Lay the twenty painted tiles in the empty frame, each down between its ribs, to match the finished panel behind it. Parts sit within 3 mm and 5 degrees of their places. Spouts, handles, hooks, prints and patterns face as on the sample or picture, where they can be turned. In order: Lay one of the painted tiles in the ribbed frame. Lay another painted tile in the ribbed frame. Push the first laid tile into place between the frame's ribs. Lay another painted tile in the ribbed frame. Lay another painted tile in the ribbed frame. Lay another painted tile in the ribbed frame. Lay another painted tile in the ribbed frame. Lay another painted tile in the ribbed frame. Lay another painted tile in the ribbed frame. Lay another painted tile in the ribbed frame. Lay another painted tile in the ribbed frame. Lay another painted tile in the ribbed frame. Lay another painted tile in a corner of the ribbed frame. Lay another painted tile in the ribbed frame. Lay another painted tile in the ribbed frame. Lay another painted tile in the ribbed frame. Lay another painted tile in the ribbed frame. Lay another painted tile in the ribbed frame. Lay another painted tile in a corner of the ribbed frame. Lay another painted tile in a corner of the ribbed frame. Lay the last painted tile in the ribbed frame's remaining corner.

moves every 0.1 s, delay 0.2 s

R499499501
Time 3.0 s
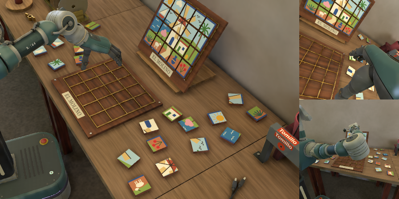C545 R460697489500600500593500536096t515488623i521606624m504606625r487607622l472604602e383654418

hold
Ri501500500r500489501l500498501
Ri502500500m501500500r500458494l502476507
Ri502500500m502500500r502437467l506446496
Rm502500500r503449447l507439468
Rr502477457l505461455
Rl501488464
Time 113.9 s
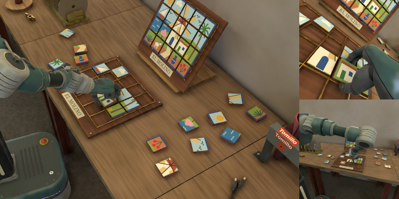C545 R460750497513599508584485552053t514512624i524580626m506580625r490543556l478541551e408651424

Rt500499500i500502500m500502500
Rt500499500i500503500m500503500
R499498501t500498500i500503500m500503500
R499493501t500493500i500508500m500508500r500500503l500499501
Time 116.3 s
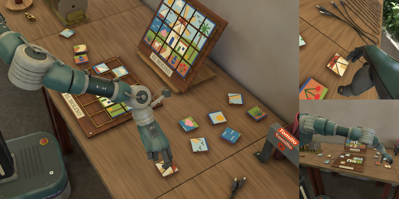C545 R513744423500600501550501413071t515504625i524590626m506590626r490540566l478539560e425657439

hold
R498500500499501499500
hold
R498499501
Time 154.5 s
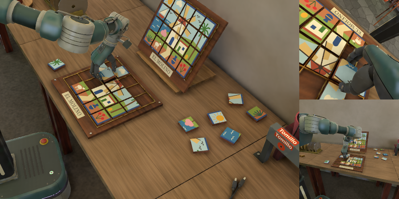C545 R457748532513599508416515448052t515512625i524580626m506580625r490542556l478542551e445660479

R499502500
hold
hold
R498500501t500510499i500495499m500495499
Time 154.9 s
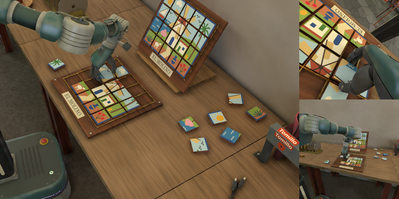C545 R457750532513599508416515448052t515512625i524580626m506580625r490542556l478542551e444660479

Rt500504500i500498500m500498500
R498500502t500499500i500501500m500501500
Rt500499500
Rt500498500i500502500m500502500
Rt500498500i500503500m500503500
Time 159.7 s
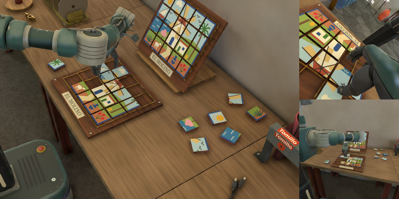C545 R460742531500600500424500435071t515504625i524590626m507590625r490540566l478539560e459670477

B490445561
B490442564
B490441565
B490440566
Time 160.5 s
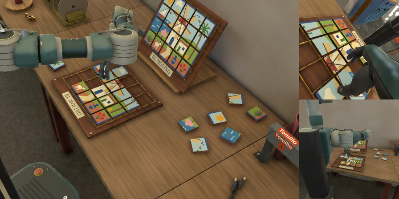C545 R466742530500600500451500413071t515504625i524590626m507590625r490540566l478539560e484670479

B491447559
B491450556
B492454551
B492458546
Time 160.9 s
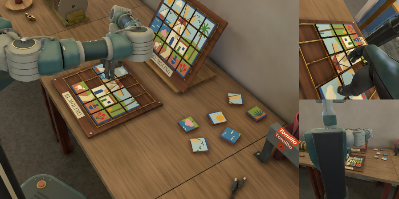C545 R469742530500600500466500406071t515504625i524590626m507590625r490540566l478539560e496670483

B493463541
B494468535
B495474529
B496480522
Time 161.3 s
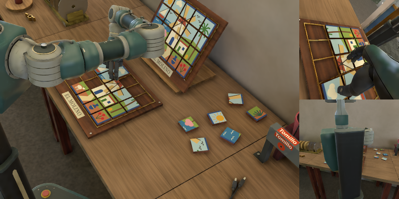C545 R471742531500600500478500402071t515504625i524590626m507590625r490540566l478539560e503670487

B497487516
B498493509
hold
hold
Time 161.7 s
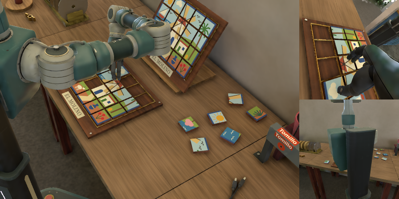C545 R472742531500600500484500401071t515504625i524590626m507590625r490540566l478539560e506670489

hold
hold
R505499498500507500500
R512499496500515500500
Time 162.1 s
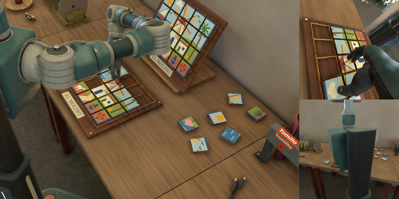C545 R472742532500600500484500401071t515504625i524590626m507590625r490540566l478539560e506670489

R522500492500526500500
R529500488500534500500
R535499485500541500500e524497460
R537499483500543500500
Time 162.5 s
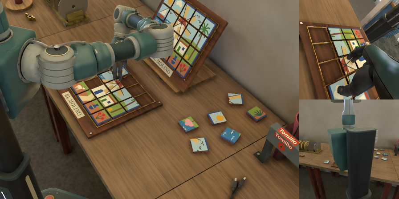C545 R478742529500600500461500408071t515504625i524590626m507590625r490540566l478539560e512670480

R537499480500544500500
R537500478500543500500
R538499476500543500500
R539499474500543500500
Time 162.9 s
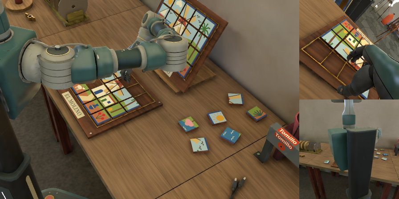C545 R493742522500600500416500446071t515504625i524590626m506590625r490540566l478539560e520669460

R540499472500543500500
R542500471500543500500
R544500471500544500500
R547500470500544500500
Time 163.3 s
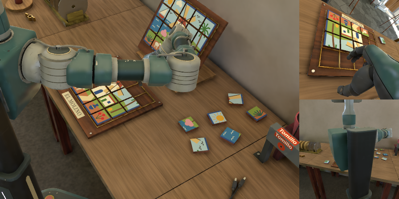C545 R509742512500600500400500503071t515504625i524590626m506590625r490540566l478539560e524667437

R551499470501543500500
R555499470501543500500
R559499473500542500500
R563500478500540500500
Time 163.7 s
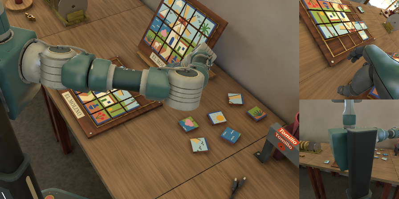C545 R529742500500600500420500559071t515504625i524590626m506590625r490540566l478539560e522661417

R566500487500537500500
R567500495500534500500
R567500506500530500500
R565500515500527500500e509513537
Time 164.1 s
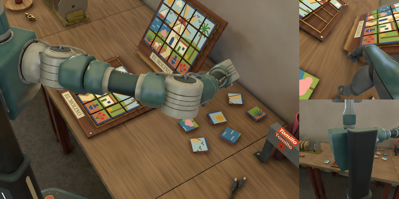C545 R555742491499600500462500593071t515504625i524590626m506590625r490540566l478539560e521660413

R560503523500522500500
R553505528500518499500
R538512525500512499500
R523514518500507499500
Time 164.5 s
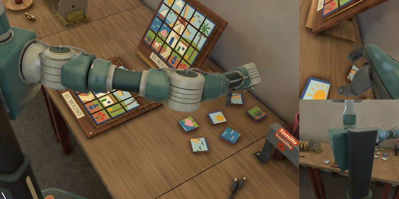C545 R581743497499600501497499600071t515504625i524590626m506590625r490540566l478539560e524666431

R509510509500503499500
hold
R497499500
hold
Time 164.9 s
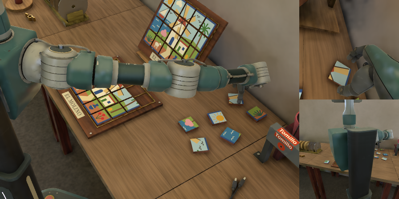C545 R591747503499600500507500600071t515504625i524590626m506590625r490540566l478539560e523672443

hold
R497510501
R497521501
R496523501
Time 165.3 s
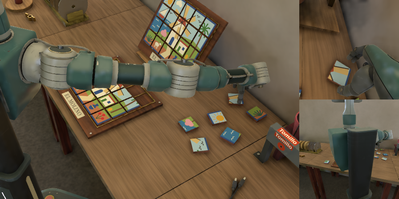C545 R591748503500600500507500600071t515504625i524590626m506590625r490540566l478539560e523673445

R496516499
R496507498
hold
hold
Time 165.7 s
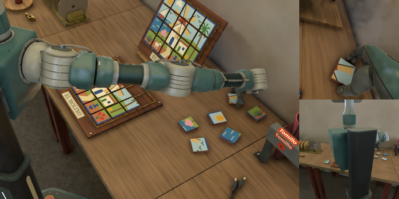C545 R591755504500600500507500600071t515504625i524590626m506590625r490540566l478539560e520680453

hold
R496500498t500502500i500498500m500497500
R496497498t500508500i500492500m500492500
R496496498t500511500i500488500m500488500
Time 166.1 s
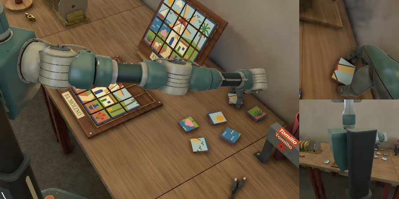C545 R591755504500600500507500600071t515504624i524590626m507590625r490540566l478539560e520680454

Rt500511500i500489500m500489500
Rt500502500i500499500m500499500
R496496499t501507499i499499499m500499499r500501498l501501498
R496488499t501513499i499497500m500496499r500500497
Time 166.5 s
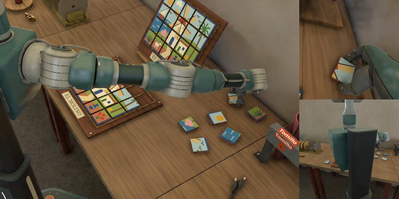C545 R591755503500600500507500600054t515511625i524580626m506580626r490540566l478539560e521679450

R495479497i499495500r500500497l501501497
R489471492t500513499i500491500m500492499r500500497e507481461
R481470486500499499500i500491499m500491499r500500497l500500498
R470474481500498499500r500500497l500500498
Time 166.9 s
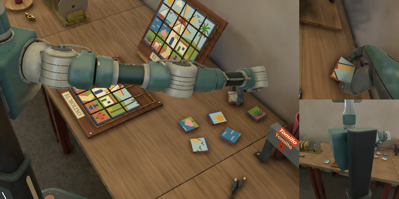C545 R590750503500600500507500600053t515513624i523581626m507581625r490540563l479540557e523673441

R458484477500497500500r500500497l500500498
R448491477500496501500
R439496479500495501500i499494499m499493498r500501497l500501498
R431498486500493501500
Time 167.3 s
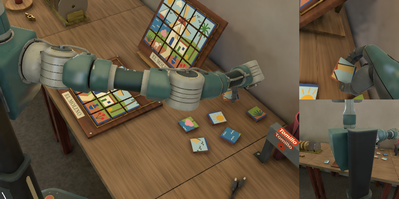C545 R578742495501600500504500600052t515512625i524580625m507580625r490540559l479540554e522662418

R427500496499492500500
R427500507499491500500r500501499l500501498
R429500519500491501500
R432499527500490501500
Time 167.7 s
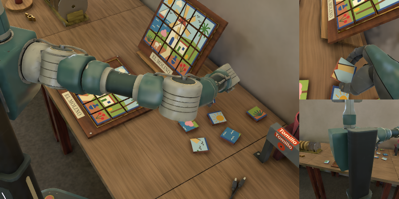C545 R551741491501600500495500600052t515512625i523580625m506580625r490541557l478541552e518654405

R435499534500489501500t501514498r499501499
R437500537501488500500
R439499539503488501500
R439499539504487501500
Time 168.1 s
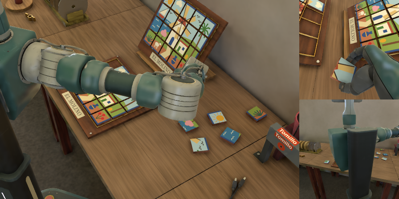C545 R525741503500600500481500598052t515512624i523580625m506580625r490542556l478542551e520657409

R438499538505486502500
R438500535505486502500e506520534
R440503530505486502500
R447506524505487502500
